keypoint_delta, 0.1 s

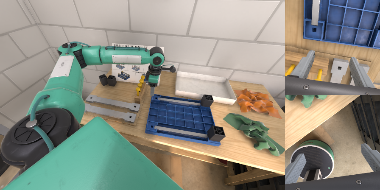R 604 381 75, 0 100 0, 78 0 -63, 110. L 65 459 494, 0 100 -1, -22 0 -98, 68. Base. Head 39 46. Camera 1425, 0 72 70, 100 0 0

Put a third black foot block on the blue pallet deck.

R500500500500500500500499500 L457497531500501500502501500 B500500500
